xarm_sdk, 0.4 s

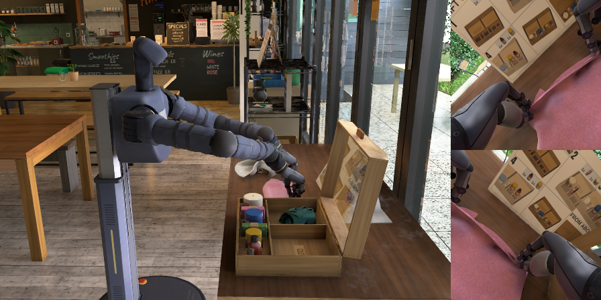R 639 -68 26, 0 0 -100, 99 14 0, 0, tips 16 38 126, 26 49 125, 9 52 127, -10 40 62, -21 40 56. L 628 143 23, -3 1 -100, -99 10 3, 1, tips 15 -36 125, 25 -52 126, 7 -53 127, -10 -40 65, -21 -39 59. Base. Camera 470 -1740 743, -6 95 -30, 100 6 -2
right.set_servo_cartesian([639.2, -68.1, 25.7, 179.8, -0.1, 98.3])
right.set_gripper_position(0)
right.move_thumb(16.1, 37.9, 125.8)
right.move_index(26.0, 49.3, 125.5)
right.move_middle(9.3, 52.4, 126.8)
right.move_ring(-9.5, 40.1, 61.7)
right.move_little(-20.9, 40.0, 55.8)
left.set_servo_cartesian([628.4, 142.8, 22.7, 178.4, 0.1, -95.9])
left.set_gripper_position(8)
left.move_thumb(15.5, -36.3, 125.5)
left.move_index(24.7, -51.6, 126.0)
left.move_middle(7.0, -53.0, 126.5)
left.move_ring(-9.5, -40.0, 64.7)
left.move_little(-21.5, -39.1, 58.8)
base.move(0.0, 0.0, 0.0)

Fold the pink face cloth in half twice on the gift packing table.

right.set_servo_cartesian([636.6, -68.2, 29.1, 179.6, -0.1, 98.0])
right.move_thumb(17.6, 64.0, 115.1)
right.move_index(20.4, 37.5, 120.4)
right.move_middle(5.5, 39.5, 119.9)
right.move_ring(-9.9, 40.6, 57.6)
right.move_little(-20.7, 40.5, 52.5)
left.set_servo_cartesian([626.9, 142.7, 26.0, 179.2, 0.1, -95.9])
left.set_gripper_position(0)
left.move_thumb(17.4, -61.3, 116.2)
left.move_index(20.9, -38.9, 121.4)
left.move_middle(4.9, -40.5, 120.0)
left.move_ring(-9.5, -40.0, 60.6)
left.move_little(-20.6, -39.7, 54.9)
